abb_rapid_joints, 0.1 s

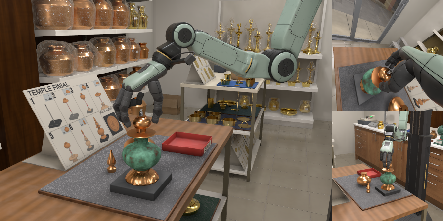R joints -36 14 99 1 -76 -3, 540 364 221, 0 0 -100, 78 62 0, 62, tips 19 16 149, 31 98 150, 8 97 150, -14 48 80. Torso joints 824. Camera 204 1152 476, 30 -92 -26, -95 -32 1
MoveAbsJ [-36.0,14.0,98.9,1.4,-75.8,-2.5], vmax, fine, tool0;
g_MoveTo 62.3;
Set_thumb [19.4,16.1,148.8];
Set_index [30.8,97.5,149.9];
Set_middle [8.0,97.4,150.0];
Set_ring [-13.6,48.2,79.7];
Set_torso [823.9];

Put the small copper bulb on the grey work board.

g_MoveTo 54.1;
Set_thumb [19.3,19.7,148.8];
Set_index [30.8,92.6,149.9];
Set_middle [8.0,92.5,150.0];
Set_ring [-13.7,48.3,79.3];
